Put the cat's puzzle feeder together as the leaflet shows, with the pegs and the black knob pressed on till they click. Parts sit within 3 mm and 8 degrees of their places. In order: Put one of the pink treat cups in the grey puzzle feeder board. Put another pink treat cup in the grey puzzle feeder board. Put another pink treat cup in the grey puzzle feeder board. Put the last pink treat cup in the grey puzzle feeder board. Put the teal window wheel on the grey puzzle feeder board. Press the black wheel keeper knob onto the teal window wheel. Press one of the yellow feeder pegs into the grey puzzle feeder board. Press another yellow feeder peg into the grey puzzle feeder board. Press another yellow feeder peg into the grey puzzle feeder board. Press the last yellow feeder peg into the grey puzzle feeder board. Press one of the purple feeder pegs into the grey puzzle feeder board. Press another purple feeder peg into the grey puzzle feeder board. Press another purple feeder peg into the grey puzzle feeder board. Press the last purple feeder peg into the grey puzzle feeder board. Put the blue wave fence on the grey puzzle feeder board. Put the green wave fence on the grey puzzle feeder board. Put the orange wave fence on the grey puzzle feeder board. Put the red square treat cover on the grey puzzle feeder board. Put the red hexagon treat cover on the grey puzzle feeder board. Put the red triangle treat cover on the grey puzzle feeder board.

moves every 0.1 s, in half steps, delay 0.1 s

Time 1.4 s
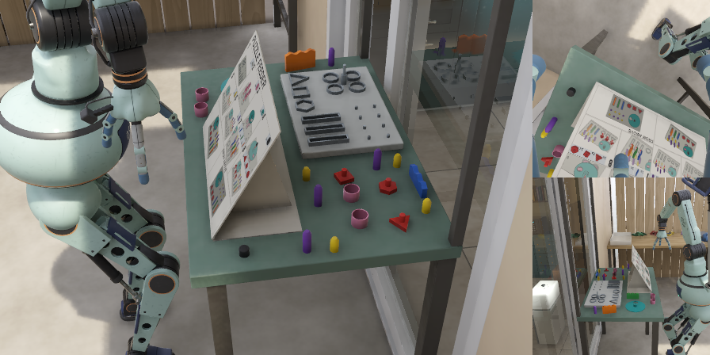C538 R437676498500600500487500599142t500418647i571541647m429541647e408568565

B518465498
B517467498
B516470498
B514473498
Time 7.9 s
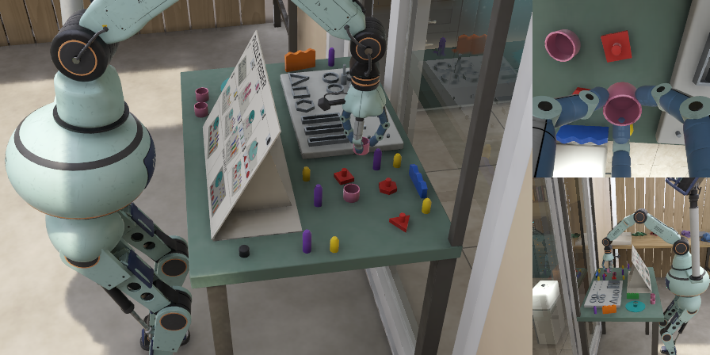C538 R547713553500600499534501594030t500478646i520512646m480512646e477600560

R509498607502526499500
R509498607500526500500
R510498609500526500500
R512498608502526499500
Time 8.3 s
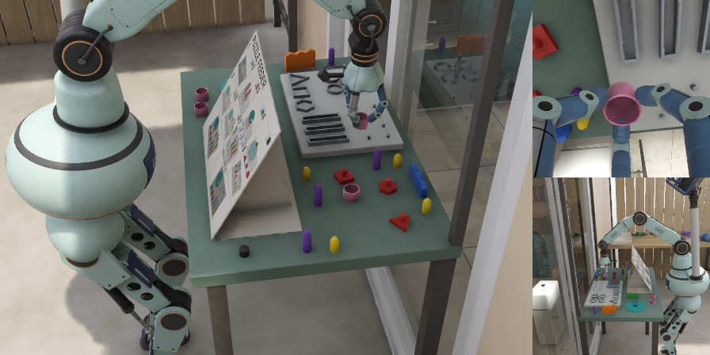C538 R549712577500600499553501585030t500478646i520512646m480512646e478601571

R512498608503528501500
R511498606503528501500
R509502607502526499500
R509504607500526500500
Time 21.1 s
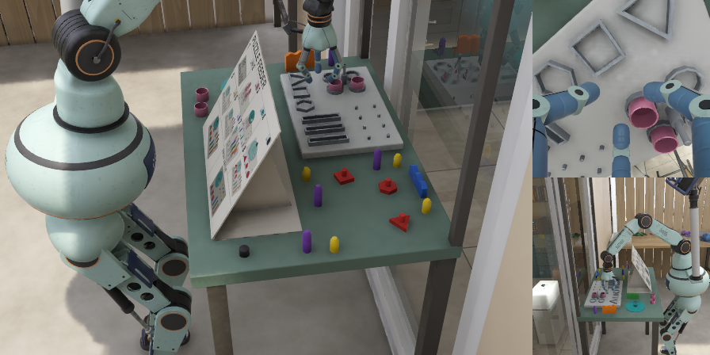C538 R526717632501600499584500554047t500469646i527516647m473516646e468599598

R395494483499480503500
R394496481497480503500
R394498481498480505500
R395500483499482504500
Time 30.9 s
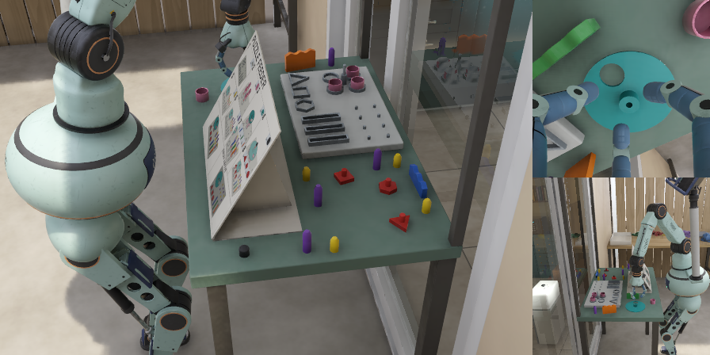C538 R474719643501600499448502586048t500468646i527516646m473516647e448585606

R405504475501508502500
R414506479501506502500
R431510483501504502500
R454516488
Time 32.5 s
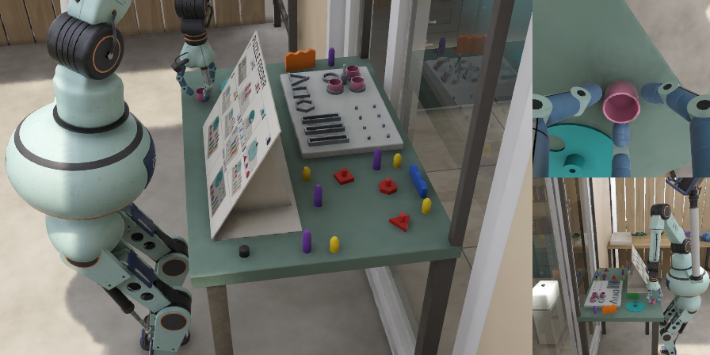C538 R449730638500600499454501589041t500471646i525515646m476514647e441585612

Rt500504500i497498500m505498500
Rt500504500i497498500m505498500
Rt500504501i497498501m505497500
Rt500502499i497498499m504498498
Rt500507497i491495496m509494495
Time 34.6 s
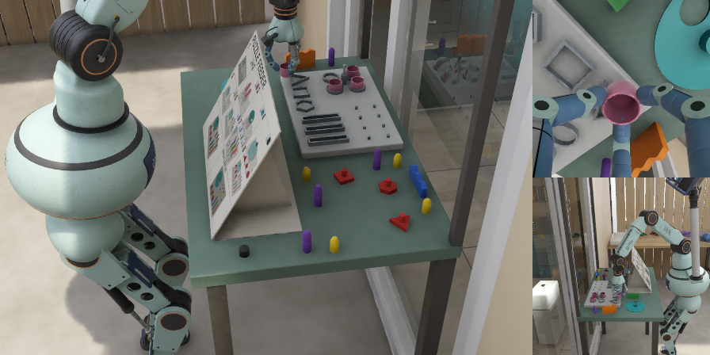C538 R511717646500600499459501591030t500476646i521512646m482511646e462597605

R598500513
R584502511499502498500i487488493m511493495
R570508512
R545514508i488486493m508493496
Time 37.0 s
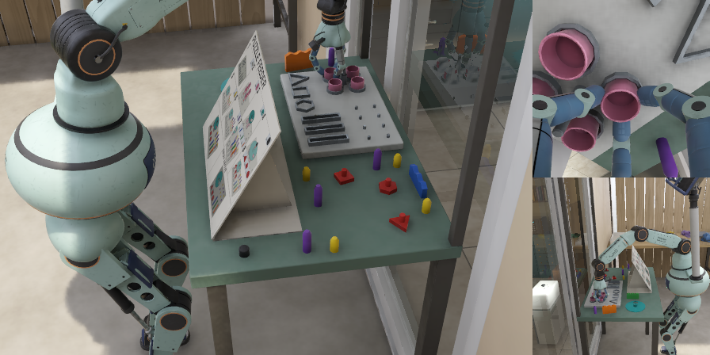C538 R539725651501600498462502592030t500474646i521513646m484510645e476621610

Rt500497500i503501500m497502500
Rt500496500i504501500m496502500
Ri503501500
Rt500499500i501500500m494503500
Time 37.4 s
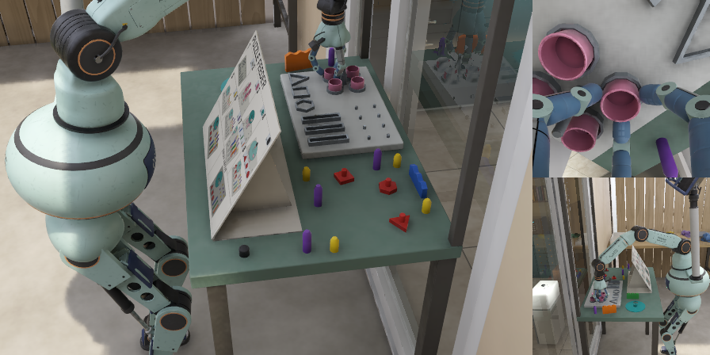C538 R539725651501600498462502592037t500470646i524514646m481511645e476621610

Ri501500501m494503501
Ri501501501m495503501
hold
hold
R498482501t500502499i497498499m503498499
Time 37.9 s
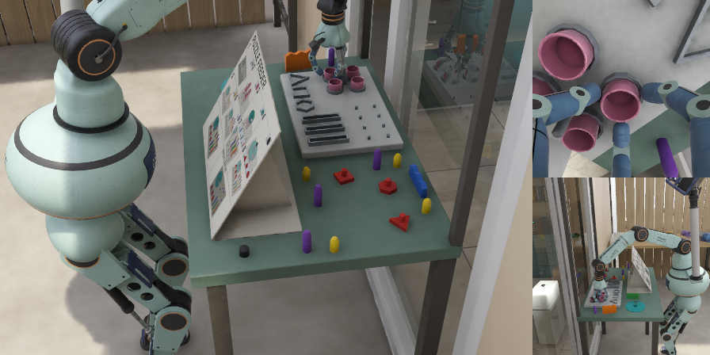C538 R539725651501600498462502592044t500470646i526515647m475515646e476621610

R494466500t500506498i492495497m508495497
R472468499500508500500t500502500i497498499m503498499
R445480500500516500500t500505499i493496498m506496498
R422490501500522500500t500498501i504502502m496502502
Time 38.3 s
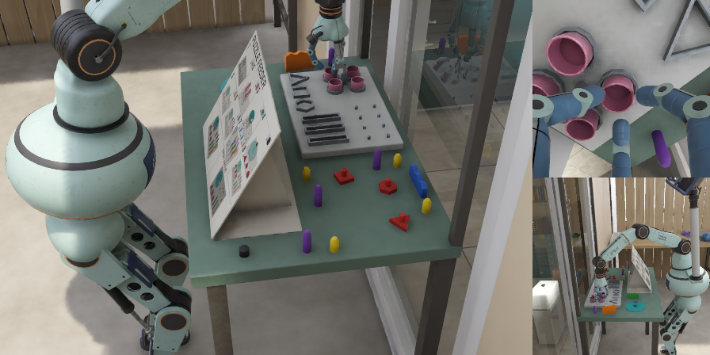C538 R536720651501600498464502593033t500474645i521512645m480512645e473615609

R407498500501528502500t500498501i504502502
R398500499501530502500
R398500499501530502500
R398504499501528502500
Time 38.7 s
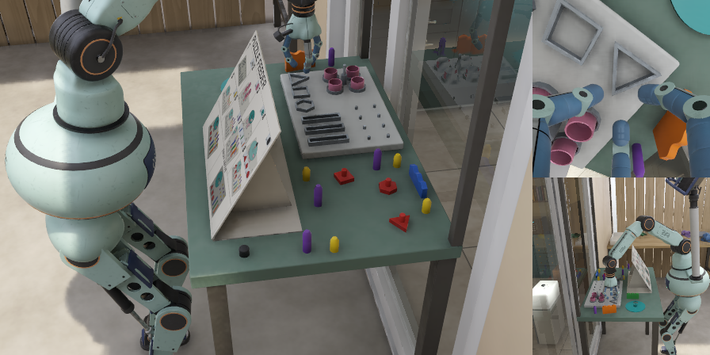C538 R517719651501600499483501599038t500472646i523513647m477513646e465602608

R401506500501528502500
R401508500501528502500
R404508499501528502500
R417510499501524502500
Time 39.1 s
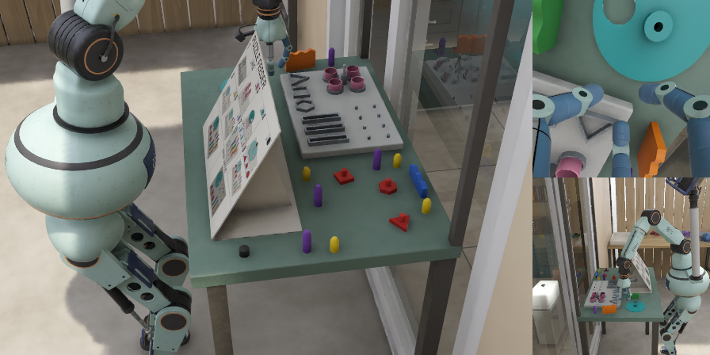C538 R494720651501600500505500600039t500472646i524514647m476514646e455593609

R430514499501520502500
R456520500499514503500
R477522501
R492516501500502500500
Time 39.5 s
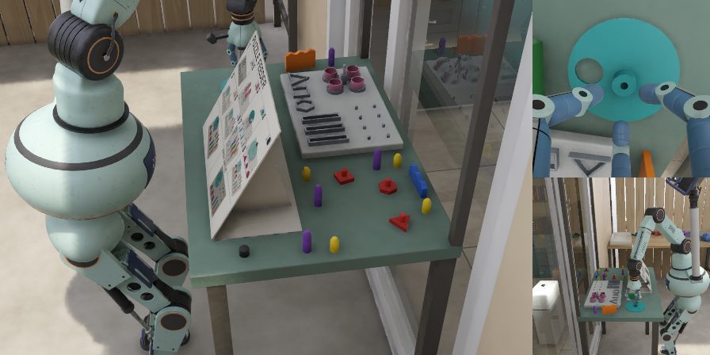C538 R479723651501600499520500598039t500472646i524514647m476514646e450590611

hold
hold
hold
R500510500
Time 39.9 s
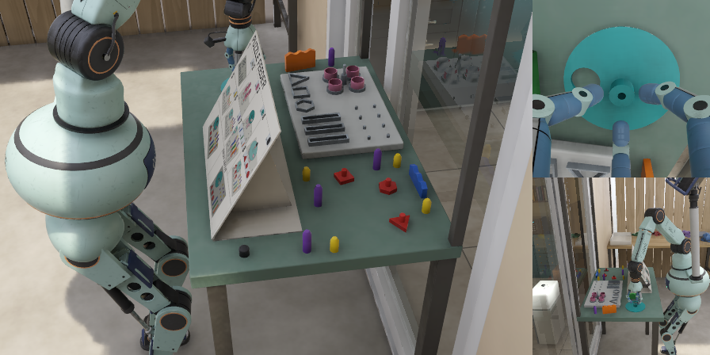C538 R478725651501600499521500598039t500472646i524514647m476514646e451591612

R500520500t500504500i495497500m504498500
R500526500
R500528500t500505500i495497500m504498500
R502518499t500504500i495497500m504498500
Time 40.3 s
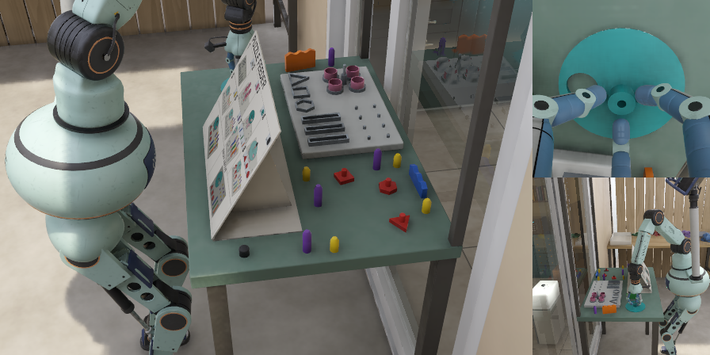C538 R478730651500600499521501598032t500476646i520511647m479512647e452594614

Rt500504500i495497500m504498500
Rt500504500i495497500m504498500
Rt500505500i499500499m504498500
Rt500503499i494497497m505497498
Rt500507496i489493493m510494494
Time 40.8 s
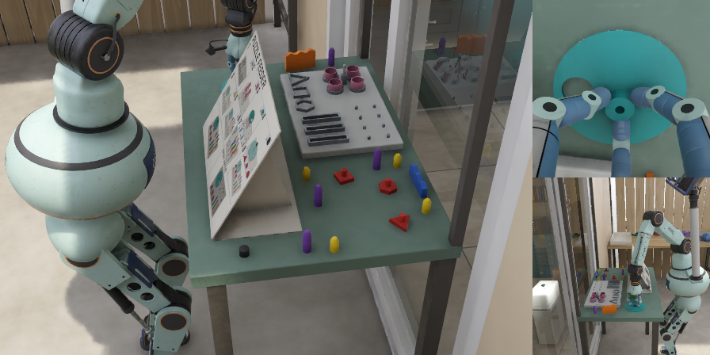C538 R479731651501600499521500598024t500480647i517510647m482510647e453595614

R500496500t500508495i487492493m512493493
R506478500t500508496
R516458499i488494495m510494495
R543444496500498500500
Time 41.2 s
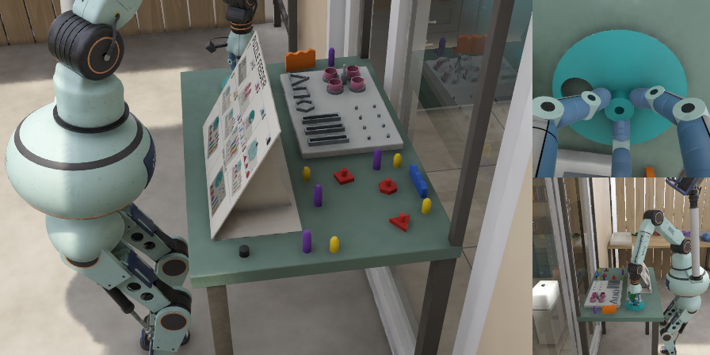C538 R480728651501600499521500598022t500480646i515509646m483510646e452594614

R570438493
R590446490500498500500t500510496i487493493m512493494
R598456490t500511495i486491492m514492493
R602464488t500512495i484491491m515492492
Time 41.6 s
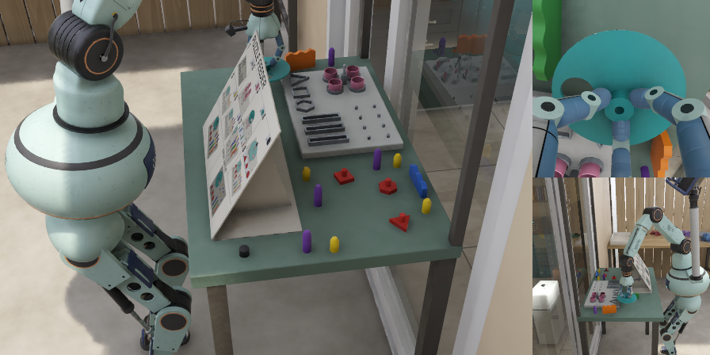C538 R496716649500600500520500598022t500481646i515509646m483509646e454590607

R602466488499498498500
R606468487
R606470487m515491492
R606476489501498497500
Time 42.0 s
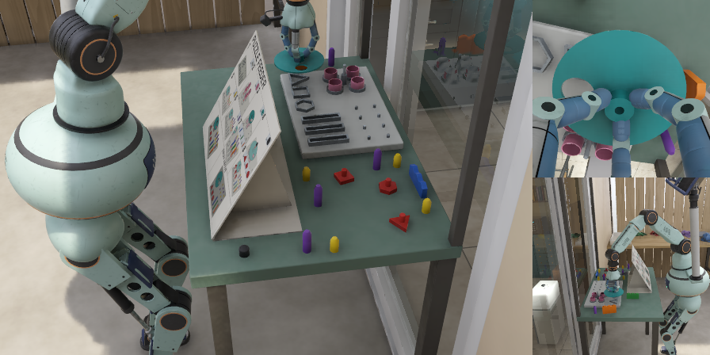C538 R519708646500600499519500598021t500481646i515509646m483510646e461595604

R604484490
R594496489500498500500
R580504492
R554514496
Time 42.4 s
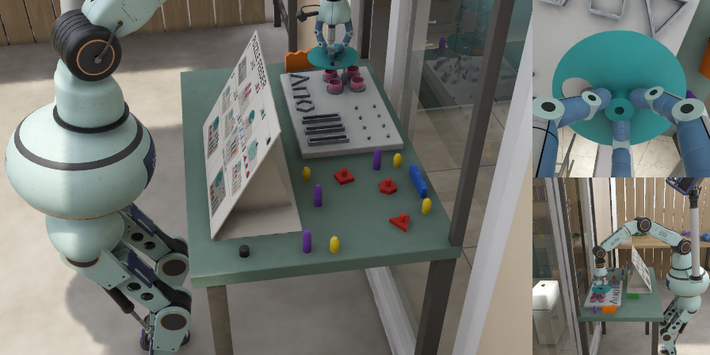C538 R540705644500600500517500598021t500481646i515509646m483509646e471606603

R531520498
R512514498
hold
hold
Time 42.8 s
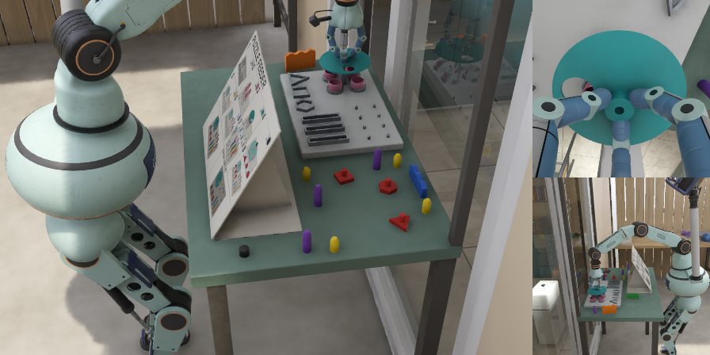C538 R546708643500600500517500598021t500481646i515509646m483509646e476614603

hold
R499506503500498500500
R499512503
R501516502i485490492
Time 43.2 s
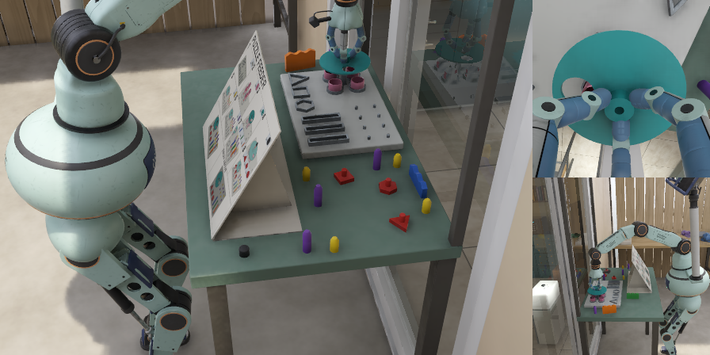C538 R546709643501600500517500599021t500481646i515509646m483509646e476614603

R500514500
R500516500
R500520500
R500522500
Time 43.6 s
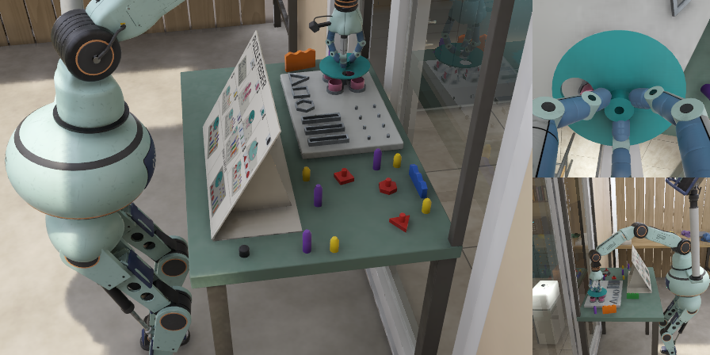C538 R546713643501600500516500599021t500481646i515508647m483509646e477616604

R500522500
R500520500
R500516500
R500510500
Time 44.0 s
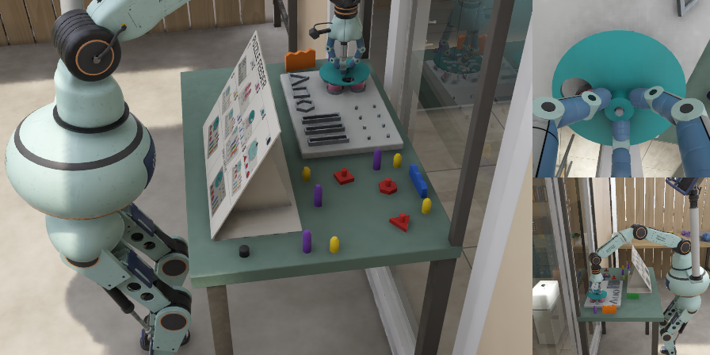C538 R546717643501600500516500599021t500481646i515508647m483509646e478619604

R500504500
R500502500
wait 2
Rt500506497i492495496m508495496
Rt500501500i499500500m501500500
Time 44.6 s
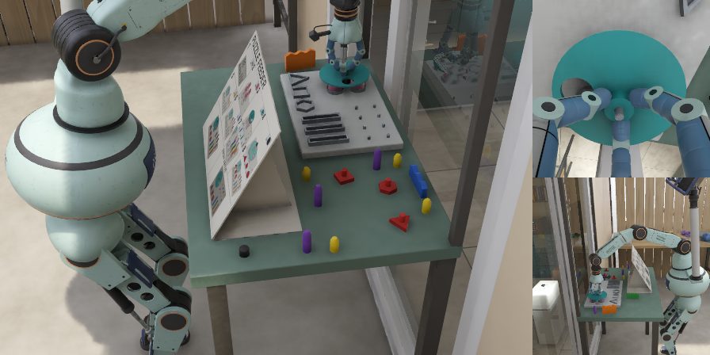C538 R546719643501600500516500599021t500481646i515508647m483509646e478619605

Rt500498500i502501500m498501500
Rt500496500i504502500m497502500
Rt500494500i507504500m495503500
Rt500495500i507504500m495503500
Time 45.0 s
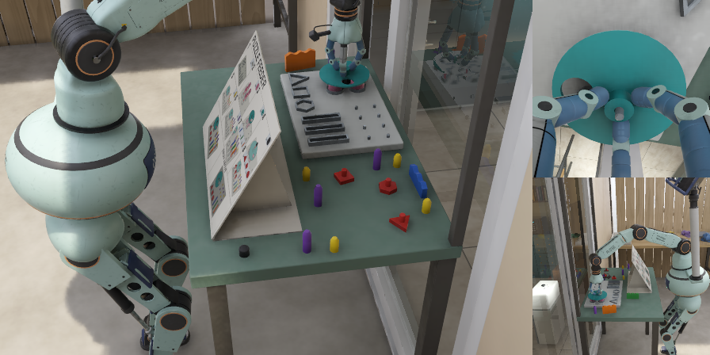C538 R546719643501600500516500599028t500477646i518510647m481511646e478619605

Rt500498500i504503500m497502500
hold
hold
hold
R499478498t500502500i497498499m503499500
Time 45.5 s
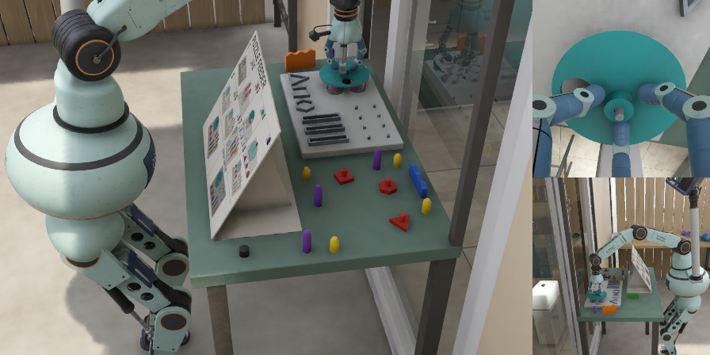C538 R546719643501600500516500599037t500474646i523514647m477513646e478619605

R501458491501498502500t500505498i492495497m507496497
R504448467t500502500i497498499m502499499
R505450439500496500500t500499501i502501501m499501501
R505464416502494499500
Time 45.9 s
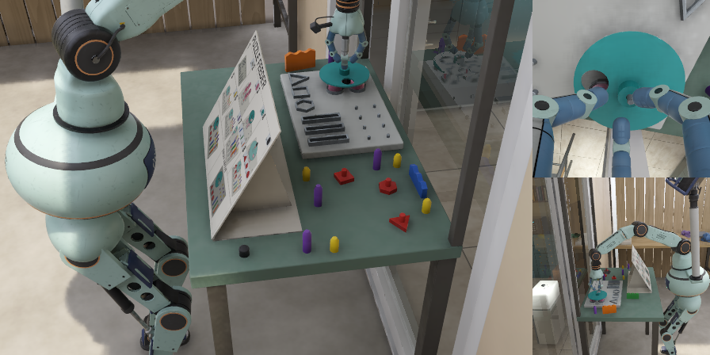C538 R547710638500600500515500599029t500477646i518511645m481511645e477614602

R504484399502494499500m498501501
R500498396502494499500
R496504396500494500500
R492506395500494500500
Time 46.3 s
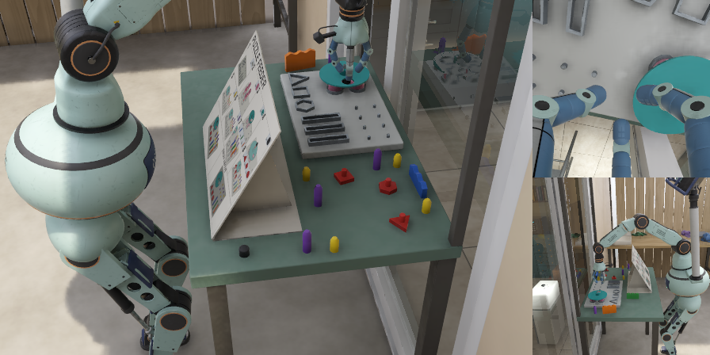C538 R547707617501600502510498599034t500475647i522513647m478513646e475604590

R486508397500494500500
R481508396501494502500
R480508397503494501500
R478508398502494499500
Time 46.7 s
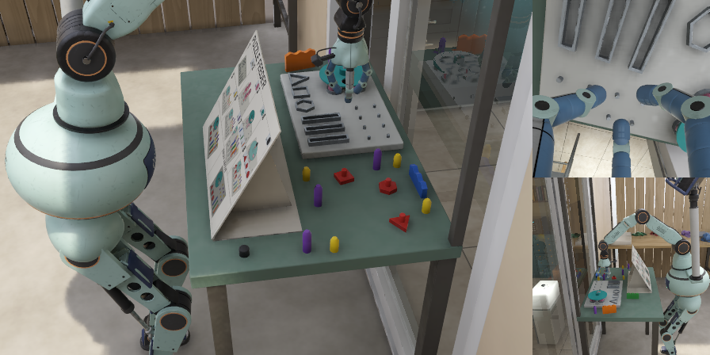C538 R543709594500600504506496600034t500475647i522513647m478513646e474597579

R476508398500494500500
R475508396500494500500
R476510398500494500500
R478510398500494500500
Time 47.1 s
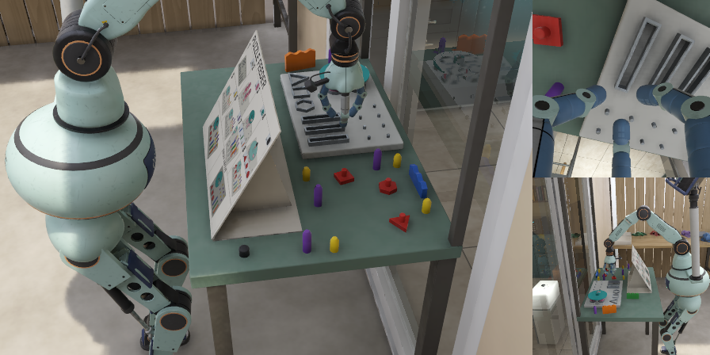C538 R537711571501600505501495600034t500475647i522513647m478513646e471592568

R481508396500494500500
R483508396500494500500
R483508396500494500500
R481508396500494500500
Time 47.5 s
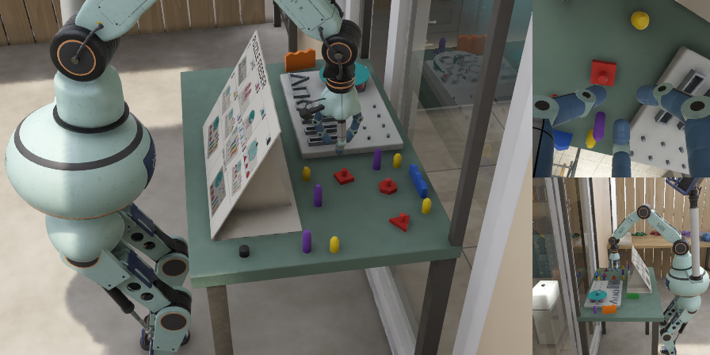C538 R533712548501600506496494600034t500475647i522513647m478513646e470591557

R480506397502494499500
R477504396502494499500
R475502396500494500500
R471500398500494500500
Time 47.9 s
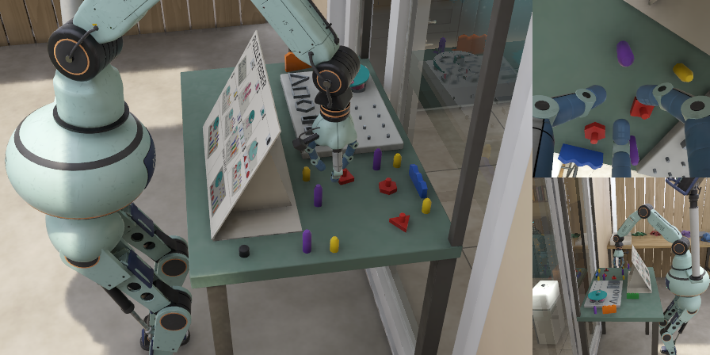C538 R528714526501600508491492599034t500475647i522513647m478513646e469592546

R468500399500496500500
R463500403502496499500
R457502405502496499500
R448502410500496500500
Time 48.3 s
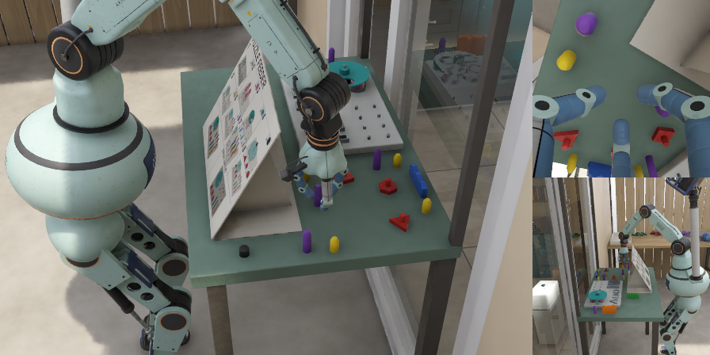C538 R520714504501599510487490599034t500475647i522513647m478513646e466593534

R439504415499496498500
R426510432499496498500
R413514449497496499500
R406520473497496499500
